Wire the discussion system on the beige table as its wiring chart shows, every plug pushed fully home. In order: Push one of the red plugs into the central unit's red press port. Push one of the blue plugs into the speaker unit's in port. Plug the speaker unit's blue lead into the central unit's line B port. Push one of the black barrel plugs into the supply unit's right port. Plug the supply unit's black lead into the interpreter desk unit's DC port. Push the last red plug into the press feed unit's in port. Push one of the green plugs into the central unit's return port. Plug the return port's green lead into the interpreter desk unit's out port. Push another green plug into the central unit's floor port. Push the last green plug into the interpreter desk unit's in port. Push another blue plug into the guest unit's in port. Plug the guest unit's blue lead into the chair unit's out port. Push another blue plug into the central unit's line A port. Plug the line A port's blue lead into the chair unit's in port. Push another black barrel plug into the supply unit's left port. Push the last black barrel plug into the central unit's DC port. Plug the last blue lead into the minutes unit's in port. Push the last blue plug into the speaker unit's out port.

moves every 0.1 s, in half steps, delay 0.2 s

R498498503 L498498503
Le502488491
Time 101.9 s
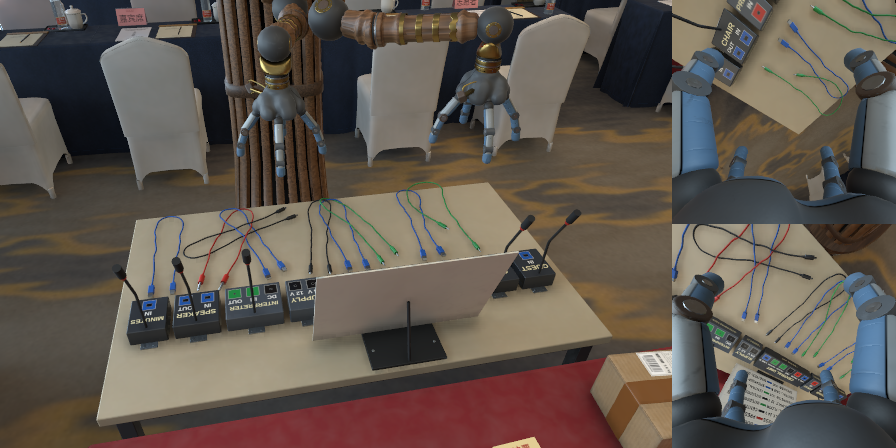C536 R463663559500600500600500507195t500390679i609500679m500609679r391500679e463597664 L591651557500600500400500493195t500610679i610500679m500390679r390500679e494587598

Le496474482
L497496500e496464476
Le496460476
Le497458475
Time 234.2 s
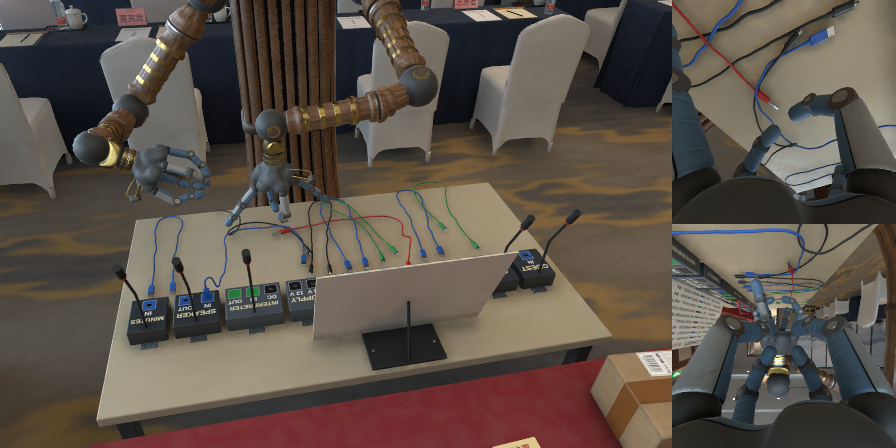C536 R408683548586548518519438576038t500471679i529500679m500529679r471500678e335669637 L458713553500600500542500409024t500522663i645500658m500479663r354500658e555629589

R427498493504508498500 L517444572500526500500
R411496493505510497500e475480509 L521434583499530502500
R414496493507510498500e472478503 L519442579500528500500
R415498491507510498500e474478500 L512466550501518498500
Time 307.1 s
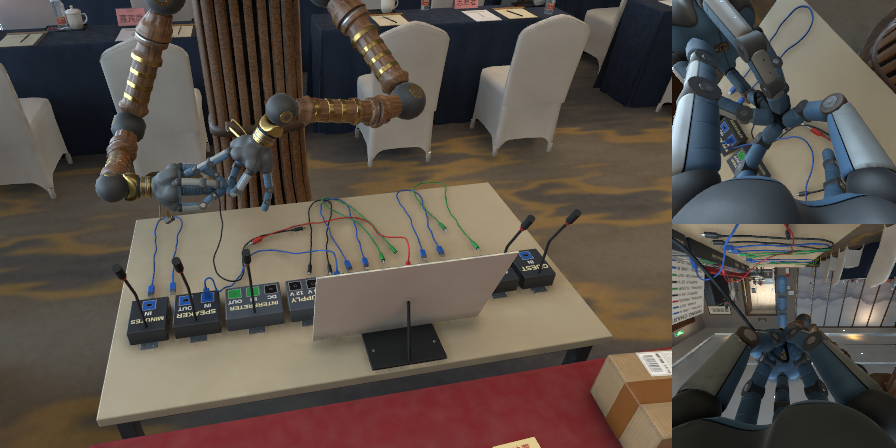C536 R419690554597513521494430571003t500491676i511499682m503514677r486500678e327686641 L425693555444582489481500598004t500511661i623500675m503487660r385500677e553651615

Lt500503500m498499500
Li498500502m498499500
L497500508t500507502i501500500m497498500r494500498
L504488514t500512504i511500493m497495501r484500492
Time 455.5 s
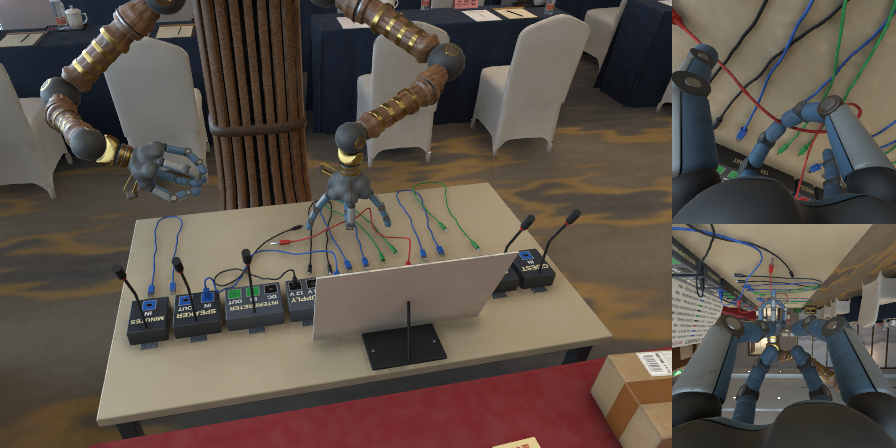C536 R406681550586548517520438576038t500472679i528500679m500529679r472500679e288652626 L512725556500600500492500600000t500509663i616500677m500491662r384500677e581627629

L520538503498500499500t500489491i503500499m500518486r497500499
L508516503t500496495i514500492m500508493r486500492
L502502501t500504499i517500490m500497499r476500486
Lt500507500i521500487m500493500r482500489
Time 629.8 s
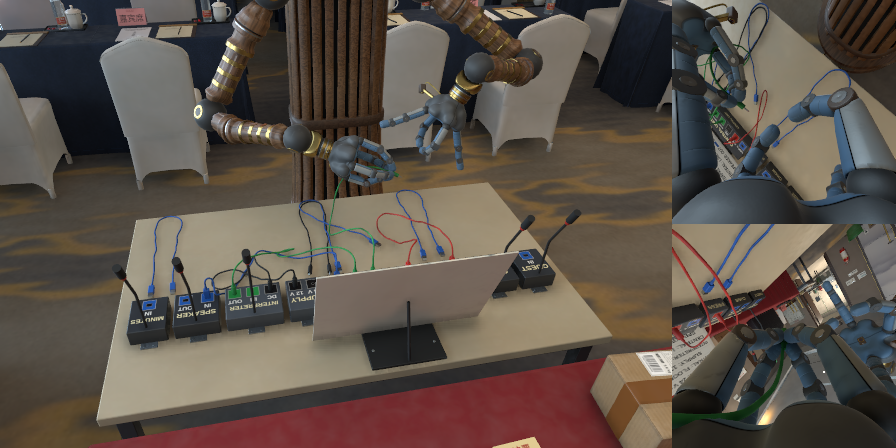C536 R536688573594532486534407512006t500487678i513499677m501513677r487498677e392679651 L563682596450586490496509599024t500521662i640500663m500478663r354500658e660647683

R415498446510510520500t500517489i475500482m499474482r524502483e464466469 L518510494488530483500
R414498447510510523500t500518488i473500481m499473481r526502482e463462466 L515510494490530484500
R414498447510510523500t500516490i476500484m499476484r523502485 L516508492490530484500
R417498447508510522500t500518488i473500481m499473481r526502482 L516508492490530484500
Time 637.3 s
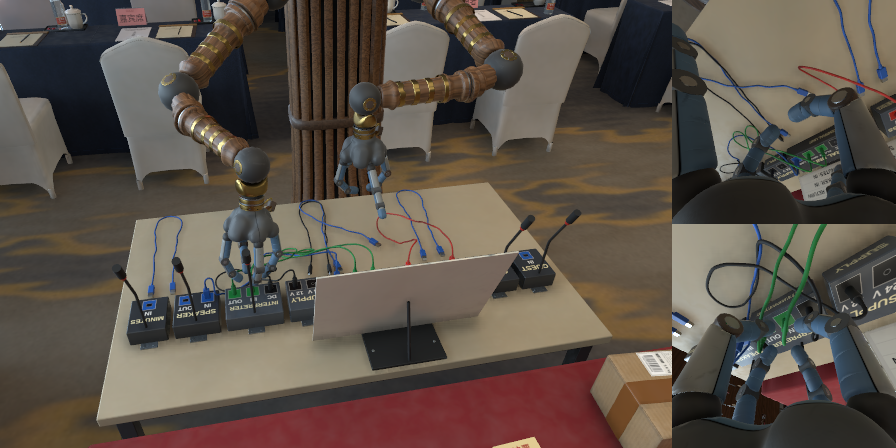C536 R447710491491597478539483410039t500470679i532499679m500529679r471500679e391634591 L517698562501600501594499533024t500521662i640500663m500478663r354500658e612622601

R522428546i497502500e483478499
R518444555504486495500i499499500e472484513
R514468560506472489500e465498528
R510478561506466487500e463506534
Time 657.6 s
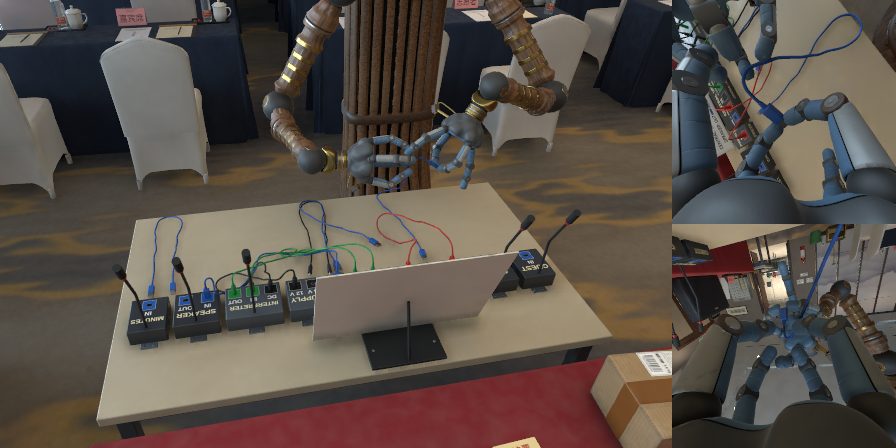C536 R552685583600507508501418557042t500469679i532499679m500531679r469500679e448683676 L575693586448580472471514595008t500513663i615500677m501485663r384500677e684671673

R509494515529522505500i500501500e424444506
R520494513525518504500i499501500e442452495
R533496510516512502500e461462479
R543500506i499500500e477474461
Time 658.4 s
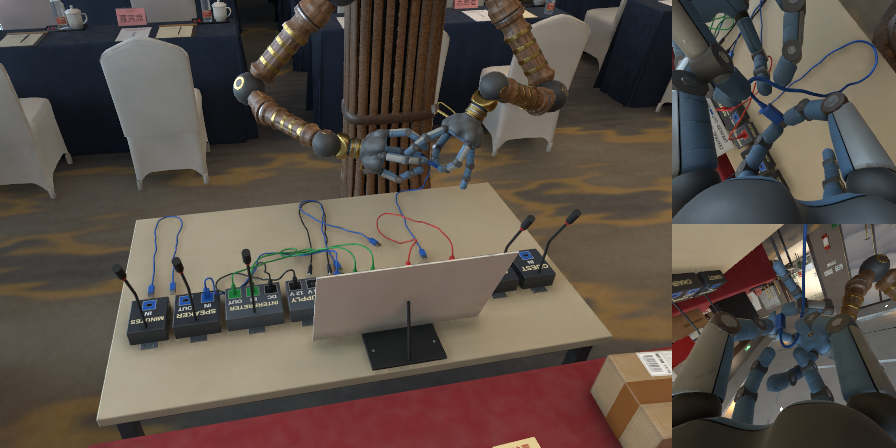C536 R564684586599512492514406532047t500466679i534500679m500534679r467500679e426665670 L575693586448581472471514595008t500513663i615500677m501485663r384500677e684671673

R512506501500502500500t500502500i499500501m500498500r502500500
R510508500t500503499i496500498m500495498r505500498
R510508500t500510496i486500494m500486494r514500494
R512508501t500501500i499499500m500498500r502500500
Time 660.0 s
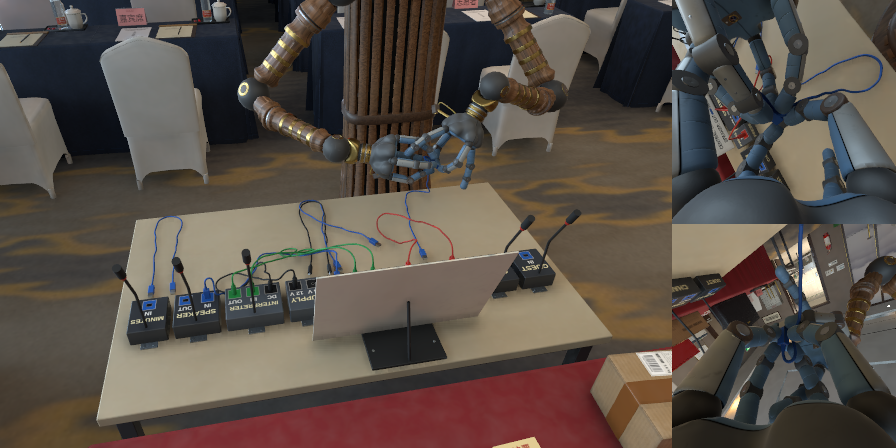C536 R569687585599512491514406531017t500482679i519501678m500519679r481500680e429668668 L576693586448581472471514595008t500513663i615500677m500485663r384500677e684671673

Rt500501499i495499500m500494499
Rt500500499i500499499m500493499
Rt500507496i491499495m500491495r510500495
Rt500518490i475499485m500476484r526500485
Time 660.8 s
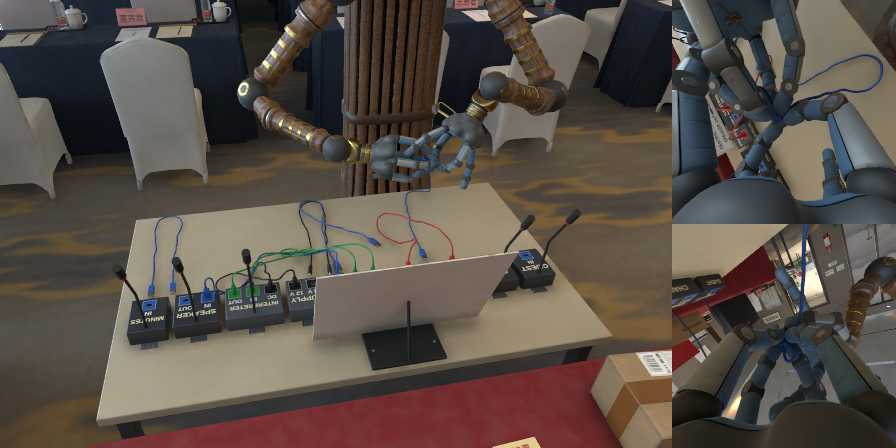C536 R569688585599512491514406531007t500488678i514502678m500514679r485501678e429668668 L576693586448581472471514595008t500512663i615500677m502485663r384500677e684671673

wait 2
Lt500485487i503500499m498524479r498500498
Lt500493492i515500493m498514488r486500492
Lt500502498i519500490m498502497r483500491
Lt500506500i521500487m498497500r477500486
Lt500506501i516500489m498496501r482500487
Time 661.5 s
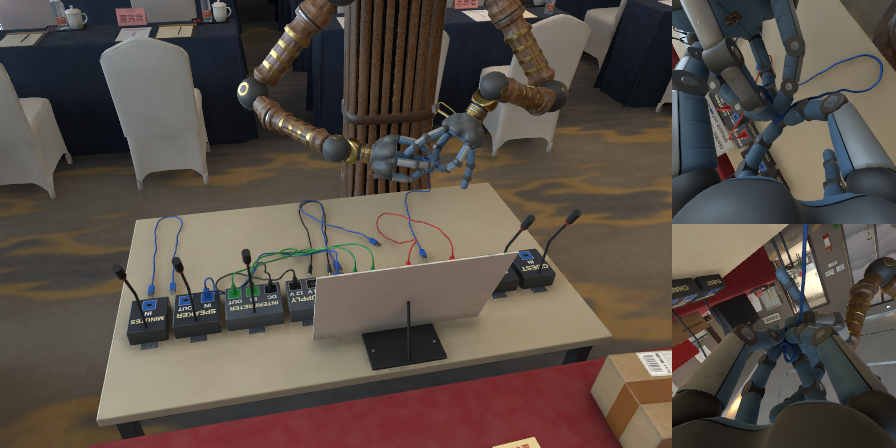C536 R569688585599512491514406531006t500488678i514502678m500514679r485501678e429668667 L576693586448581472471514595008t500513662i625500673m502485663r376500673e684671673

Lt500506502i511500491m499496501
L504492508t500508502m499494500r495500495
L512480517t500508502i504500496m500494500r496500496
R502498501498500499500 L516472525t500506501m500497500r495500496
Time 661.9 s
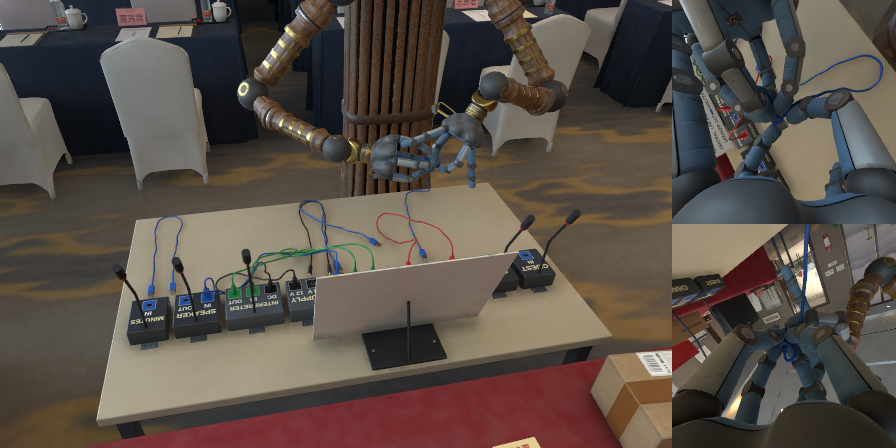C536 R570688585599512491514406531006t500488678i514502678m500514678r486501678e429668667 L576693586448581472471514595017t500518662i643500661m500481663r358500661e684671673

R502498501496496499500t500523485i467498476m500467475r533499477 L515470532t500500499m501500500r497500497
R502498501496496499500t500520488i471498481m500471480r529499481 L512474540t500497499i504500496r497500497
R500500503496498499500 L507478546501500498500
Rt500520487 L504480549i503500497m500501500
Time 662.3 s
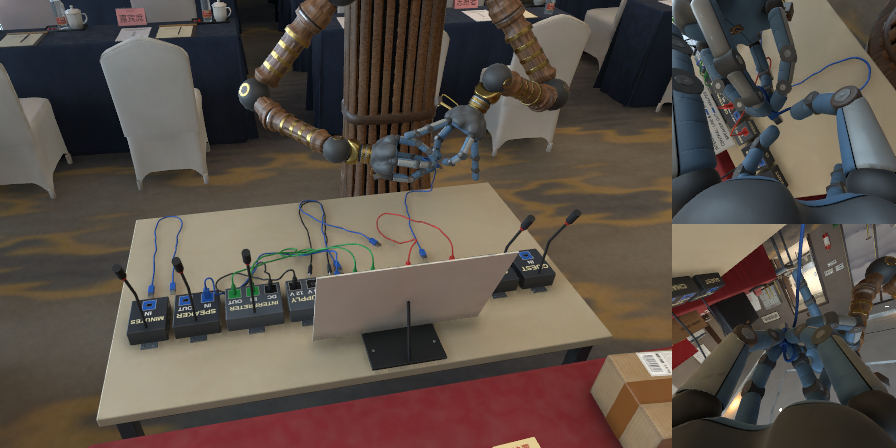C536 R570687585599511492513407533006t500488678i514502678m500514678r485501678e430668667 L578687591448580472471515595029t500525663i643500661m500477663r355500659e686670676

R499498502 L503482551
L502486540
L502492520i503500497
hold
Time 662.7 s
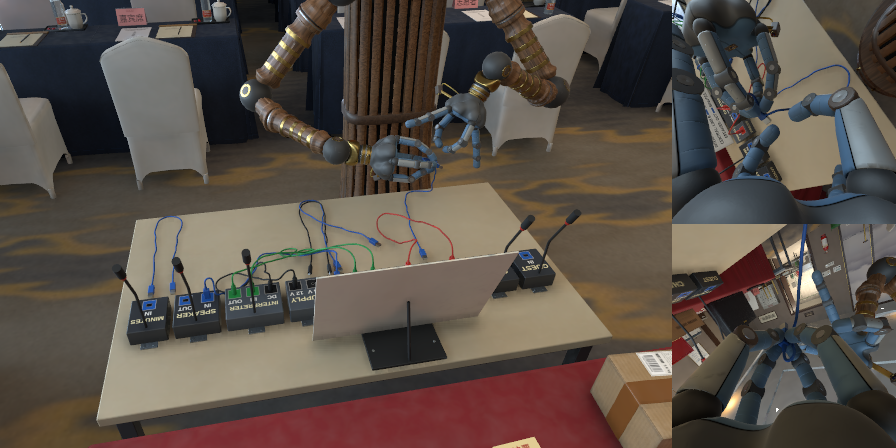C536 R570687585599511493513407535007t500488678i514502678m500514679r485500678e431669668 L579683602448581471471515594025t500522663i642500661m500478663r354500658e688671682

Li503500497
Li503500497
R510500497505502507500 L519502502498506496500i503500497
R527500485516508518500 L553506504493518487500i503500497e549462506
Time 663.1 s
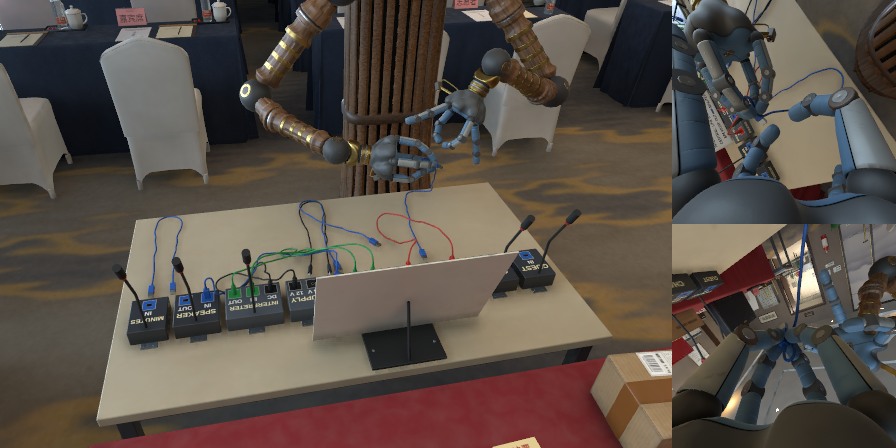C536 R570688585599511493513407535007t500488678i514502678m500514679r485500678e431669668 L580682603448581472471514595024t500522663i640500662m500478663r354500658e688671682

R536498480521512522500 L572506506491522483500i506500494e563448511
R535498482519512520500t500523485i468498477m500467476r533500477e466414382 L568506505494522485500
R530498485516512518500t500526482i464499473m500464472r536500473e474400372 L559504503494520488500
R524498486514510514500t500528480i461499469m500461468r539500469e486400379 L549504503494516488500
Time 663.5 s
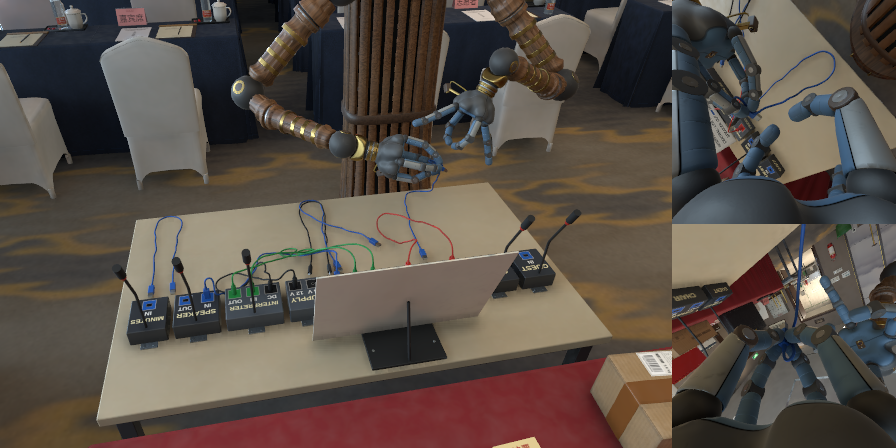C536 R575688581597524489526406522006t500488678i514501678m500514678r485500678e424655647 L591684604453584474485521597024t500522663i639500664m500478663r354500658e700661685

R519496489511508511500e500418403 L539504505497514490500
R516496492510508510500e509444431 L535502504498512493500
R518496494508508509500t500525482i464498473m500464472r536499473e513476457 L533502503496510492500
R518496494508508509500t500520487i472498480m500471480r529499481 L533502503496512492500
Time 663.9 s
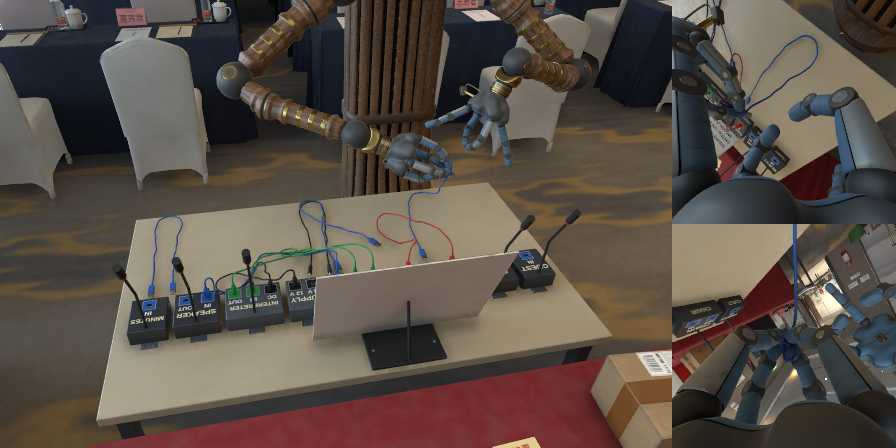C536 R580689578592535486537408510006t500488678i514502678m500514678r485501678e422638626 L601685604456587477499525597024t500522663i640500663m500478663r354500658e706655688

R526498490513510513500 L548504504496518489500
R535500479518516519500 L568506505495524483500
R541500474520520523500t500521486i470499479m500470478r530500479 L580508505494526482500
R541500474520522523500t500522485i468499478m500468477r532500478e581572490 L583508504495528483500
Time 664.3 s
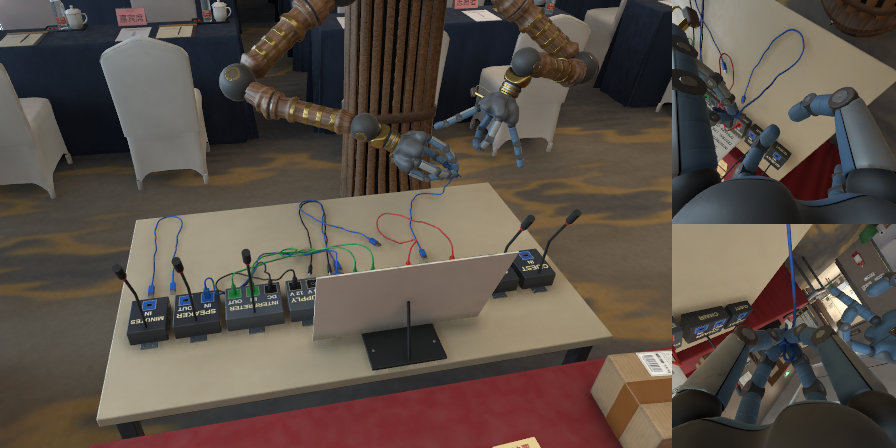C536 R585689575588545484545411499006t500488678i514501678m500514678r485500678e430648627 L611686605461589479513528595024t500522663i640500663m500478663r354500658e713648691

R541500477520524523500t500525483i465499474m500465473r535500474 L580508505495530483500
R541500477520526523500t500527480i462498470m500461469r539499470 L579508504496530482500
R541500477518526522500t500528480i461498469m500461468r539499469 L580508505496528482500
R543500478517524521500 L580508505498530483500e528446517
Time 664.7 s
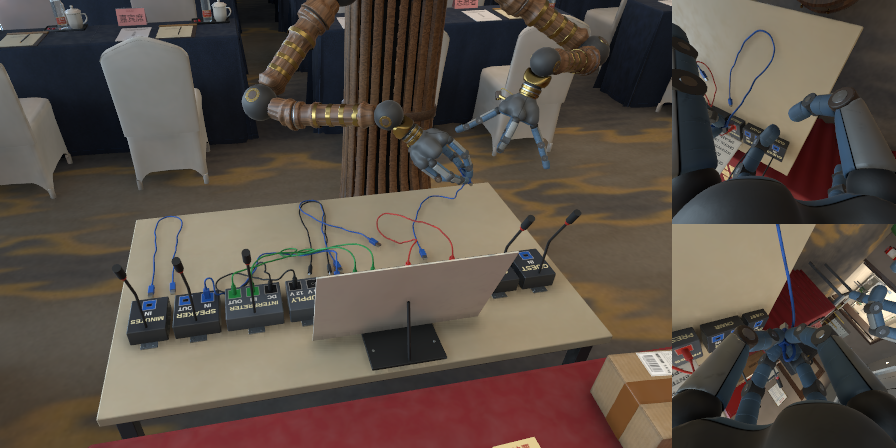C536 R594690569575562478558422477006t500488678i514502678m500514678r485501678e447659621 L630688605468593483537529588024t500522663i640500663m500478663r354500658e720636696

R543498478515526522500 L579508506498530483500e526446513
R543500478515526522500 L579508506500530484500
R543500478514526521500 L579508504500530484500
R541500477511528521500t500525482i464499473m500464472r536499473 L579506504500530484500
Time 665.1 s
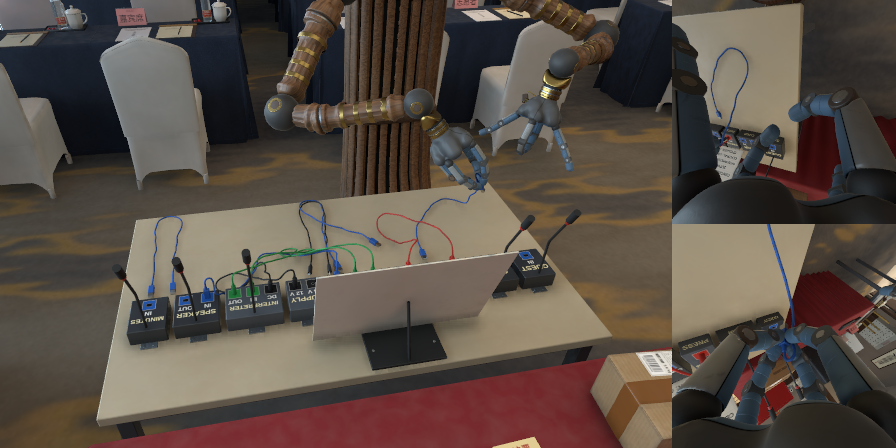C536 R603691562559577475563436456006t500488678i514501678m500514678r486501678e466659608 L648691606476596487560525576024t500522663i640500663m500478663r354500658e726625701

R541500477510530520500t500527480i462499469m500462469r538499470 L577508505500530484500
R541500477510530520500i461499469m500461469r539499470e596462449 L577508505501530486500
R541502477510528520500 L577506505501530486500
R539502473507528521500i462499470 L579506504501532486500
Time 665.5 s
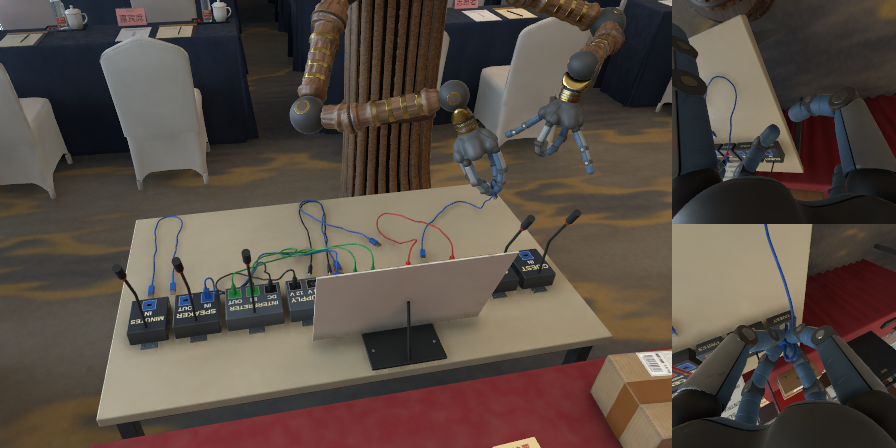C536 R612692557540587472560452436006t500488678i514501678m500514678r486501678e487652596 L667693607484598492579517559024t500522663i640500663m500478663r354500658e729616704

R538510469505530519500t500526482i463499472m500463471r537499472 L579508504503532487500e510460497
R536516464505530519500t500527480i461499469m500461469r539499470 L580508505504530485500
R531522461504530521500 L577506505504530485500
R529526457502530520500 L577506505504530488500
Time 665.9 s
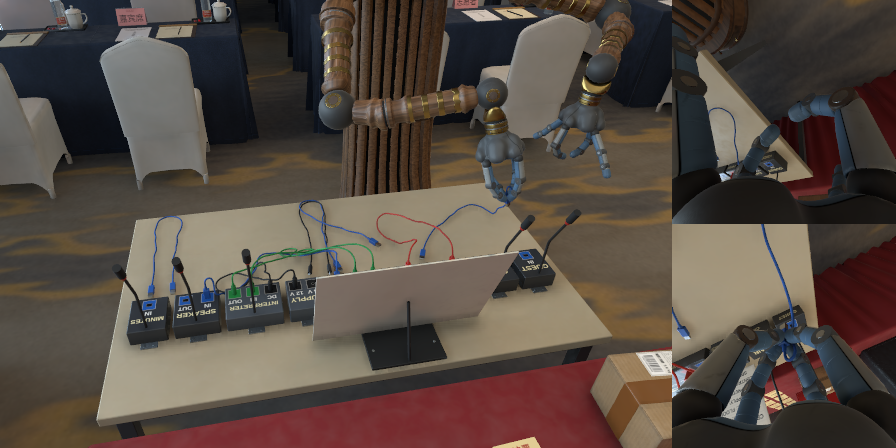C536 R619694550522593471552464423006t500488678i514501678m500514678r486501678e503646590 L683695607491600496591510540024t500522663i640500663m500478663r354500658e730610705

R530528455501530518500 L555504505503522492500
R528530455498530519500 L518500504501508496500
R526530457496530518500e609458510
R522530459496528518500
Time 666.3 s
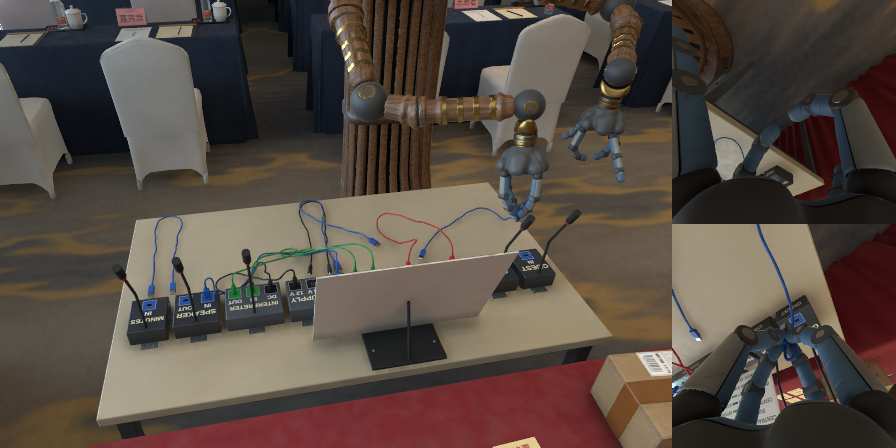C536 R627701539498596472535475410006t500488678i514501678m500514678r486501678e531637589 L700697608499600500598501519024t500522663i640500663m500478663r354500658e732604706

R516532464496518512500
R509534469 L499498502
R501524476
hold
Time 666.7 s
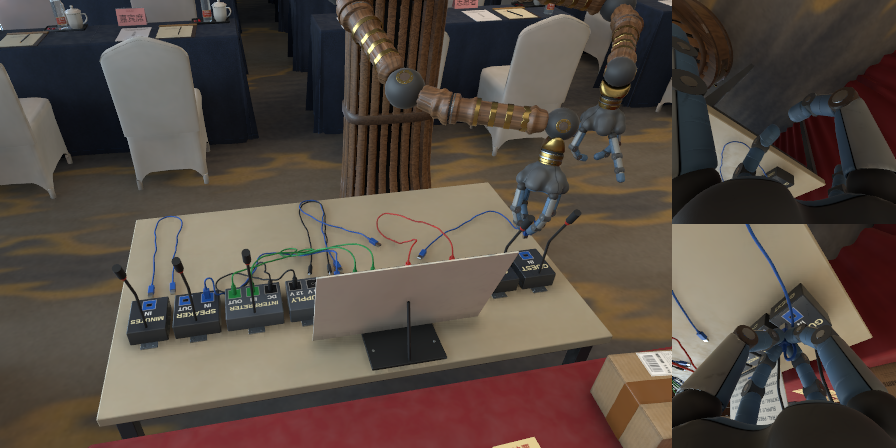C536 R631709531482595473522477405006t500488678i514501678m500514678r486501678e549631593 L700697608500600500598500520024t500522663i640500663m500478663r354500658e732604705

R496500499t500525483i464499473m500464473r535499474
R496500502t500520487i471499480m500471480r528499481
R499500502500500500500
R499498502
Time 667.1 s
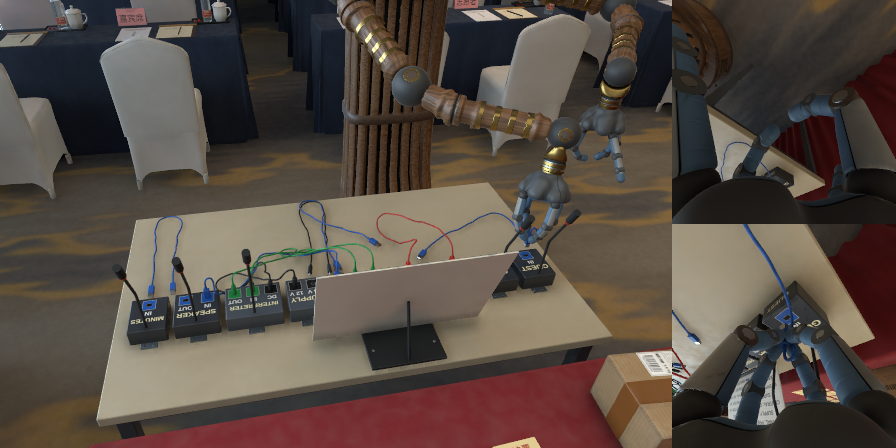C536 R632711528482594472522476405006t500488678i514501678m500514678r486501678e550631593 L700697608500600500598500520024t500522663i640500663m500478663r354500658e732604705

hold
L494498501
hold
hold
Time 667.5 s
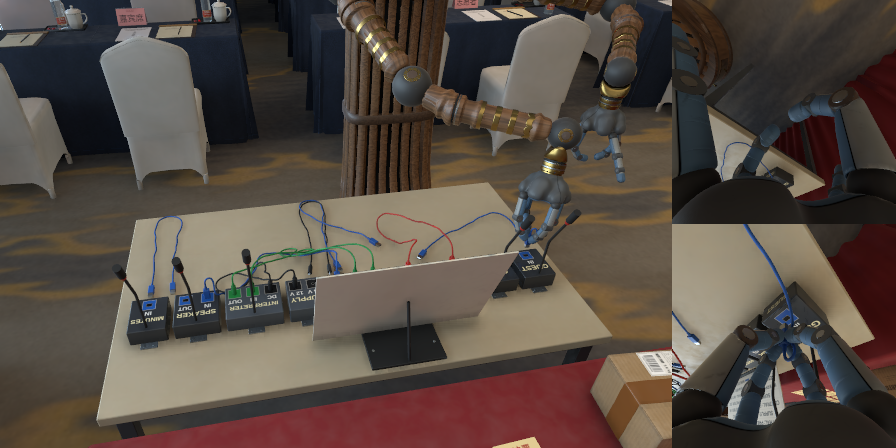C536 R632711528482594473522477405006t500488678i514501678m500514678r485501678e550631593 L700697608500600500598500520024t500522663i640500663m500478663r354500658e732604705

hold
R497506498
R498516493
R498520493
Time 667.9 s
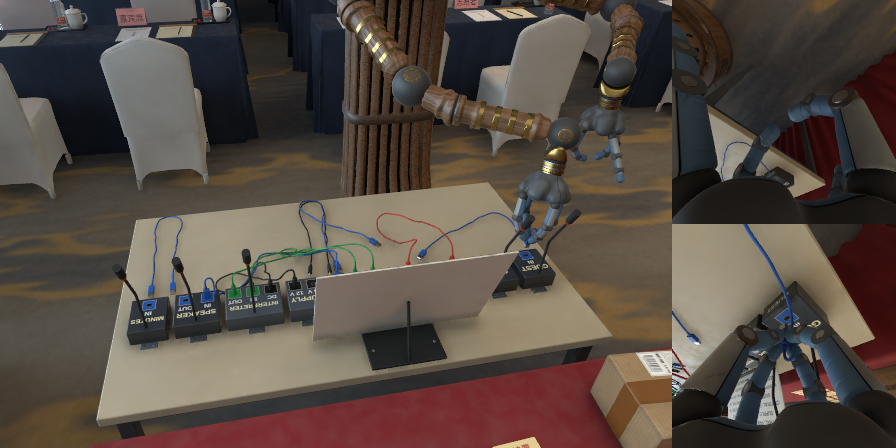C536 R632711528482594472522477405006t500488678i514501678m500514678r485501678e551631593 L699697608500600500598500520024t500522663i640500663m500478663r354500658e732604705

R499518494
R498514499
R499510502
R496510502
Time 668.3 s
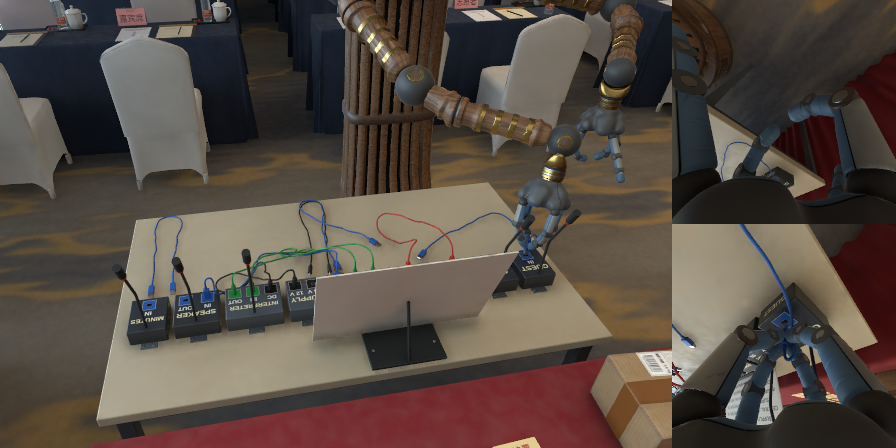C536 R632716526482595473522477405006t500488678i514501678m500514678r485501678e554631595 L700697608500600500598500520024t500522663i640500663m500478663r354500658e732604705

R496510502
Rt500521486i469499478m500469478r531499479
Rt500524483i466499474m500466474r534499475
Rt500527481i462499471m500463470r537499471
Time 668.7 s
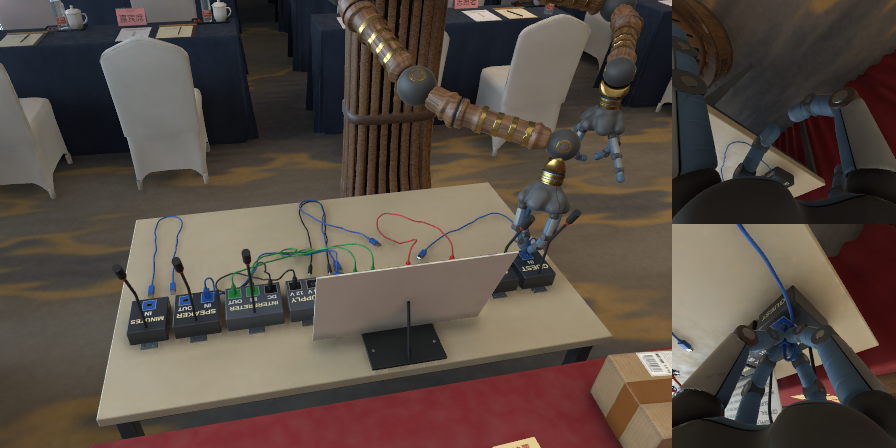C536 R632718526482594472522477405006t500488678i514501678m500514678r485501678e554631596 L699697608500600500598500520024t500522663i640500663m500478663r354500658e732604705

Rt500528480i461499469m500461469r539499470
R496502502
R496508502
R496516502
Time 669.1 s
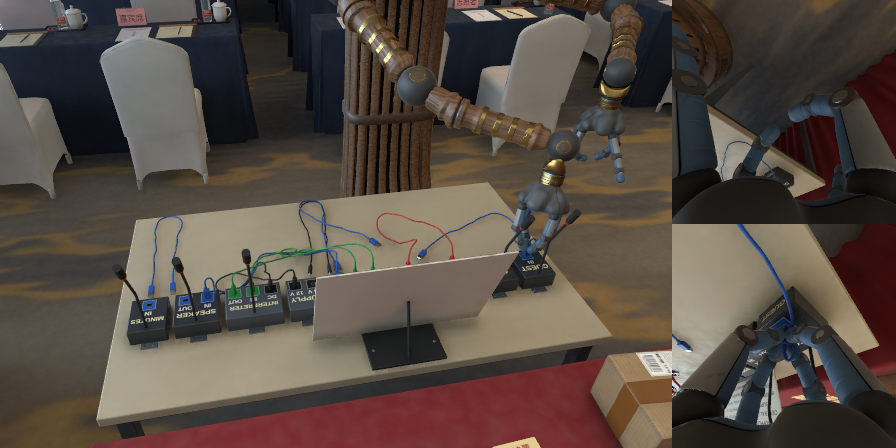C536 R632718526482594472522477405006t500488678i514501678m500514678r486501678e554632596 L699697608500600500598500520024t500522663i640500663m500478663r354500658e732604705

R496522502
R496528502
R496524502
R496518502501500498500
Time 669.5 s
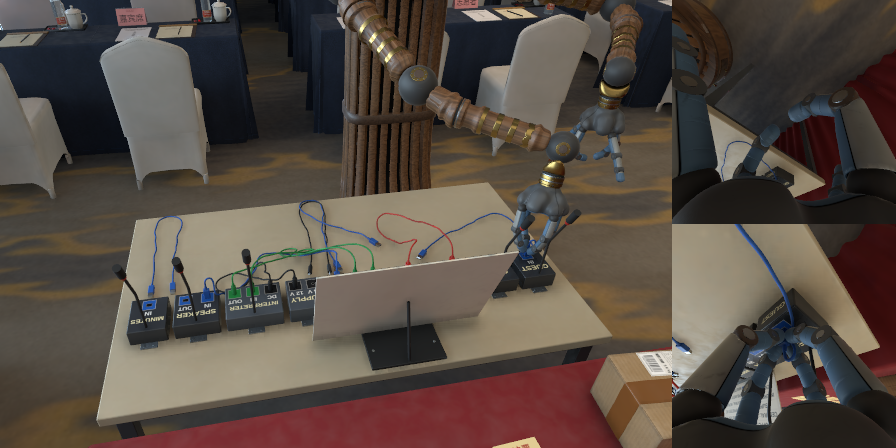C536 R632720526482594472522476405006t500488678i514501678m500513678r485501678e556632597 L699697608500600500598500520024t500522663i640500663m500478663r354500658e732604705

hold
hold
R496522502
R496526502
hold
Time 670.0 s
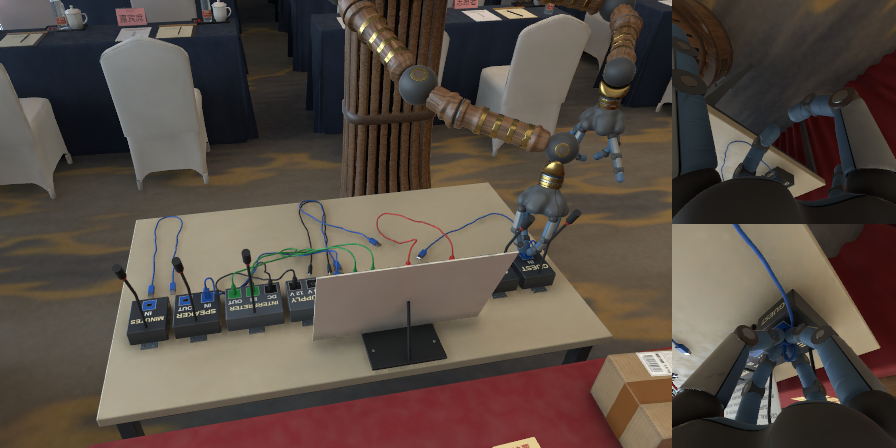C536 R632720526482595472522476405005t500488678i514501678m500513678r486501678e556632597 L699697608500600500598500520024t500522663i640500663m500478663r354500658e731604705

hold
R494514501
R494504501t500527480i462499470r538499470
R496504502t500519486i472499479m500471479r529499479
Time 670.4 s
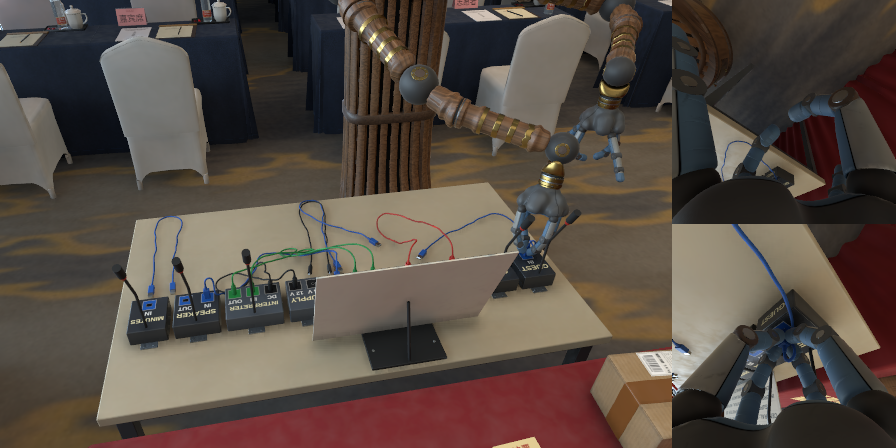C536 R632720526482594472522476405005t500488678i514501678m500514678r485501678e556632597 L699697608500600500598500520024t500522663i640500663m500478663r354500658e732604705

R496504502t500503495i491499493m500492493r509499493
Rt500492500i507499500m500507500r494500500
Rt500490502i509499502m500510502r492500502
Rt500490502i509499502m500510502r492500502
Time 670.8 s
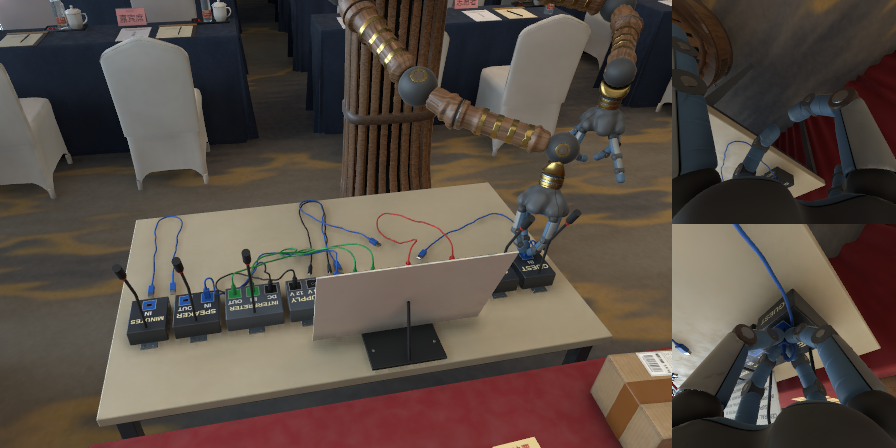C536 R632720526483595473522477405008t500486677i515501677m500514677r485500677e555632597 L700697608500600500598500520024t500522663i640500663m500478663r354500658e732604705

R496496505i509499503r494500502
R498474509t500492500i514500502m500508500r492500500
R501452511t500495500i513500502m500505500r494500500e497480488
R506438515r496500500
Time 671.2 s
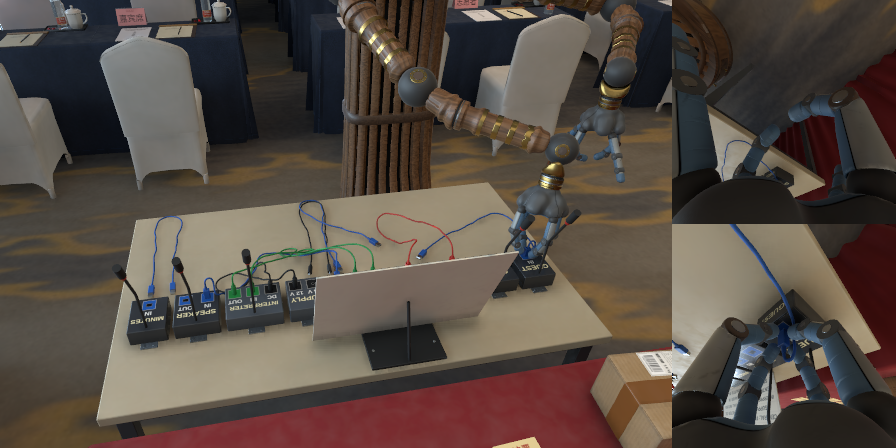C536 R632720526483595473522477405029t500475679i523500678m500524679r476500679e554632596 L700697608500600500598500520024t500522663i640500663m500478663r354500658e732604705

R511432524i499500499
R520428536i496500499
R522430540
R515456527i497500500
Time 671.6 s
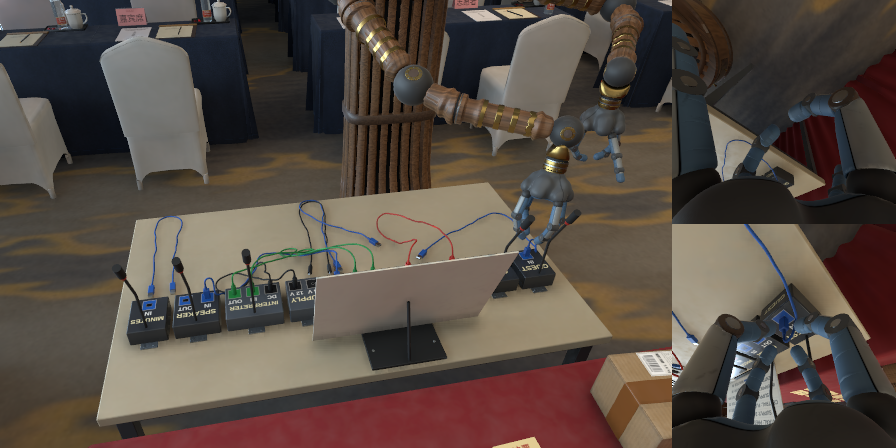C536 R634708530483595472522476405037t500471679i533500680m500528679r471500679e551630593 L699697608500600500598500520024t500522663i640500663m500478663r354500658e732604705

hold
R499498502i499500500
hold
hold
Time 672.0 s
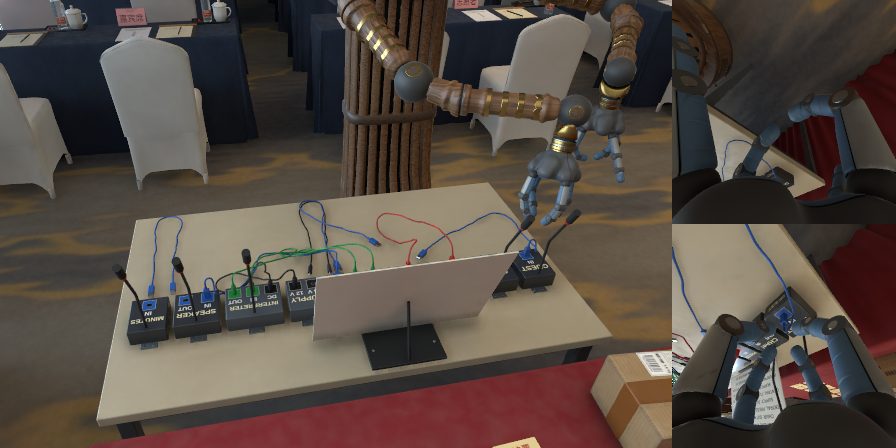C536 R638699535483595473522476405038t500471679i529500679m500528679r471500679e552627592 L700697608500600500598500520024t500522663i640500663m500478663r354500658e732604705

hold
R495498503
hold
hold
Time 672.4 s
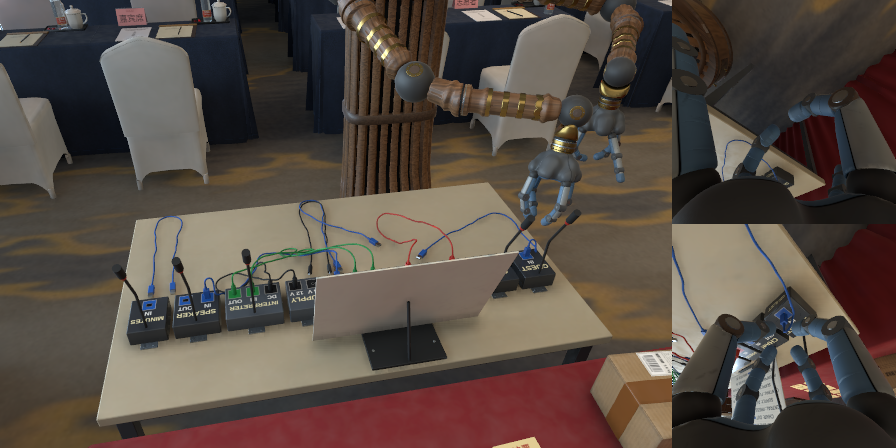C536 R638699535483595473522477405038t500471679i529500679m500528679r471500679e552627592 L699697608500600500598500520024t500522663i640500663m500478663r354500658e732604705

hold
R481488524504486495500e461510485
R467478542506472489500e414528473
R457474548507466488500e403534477
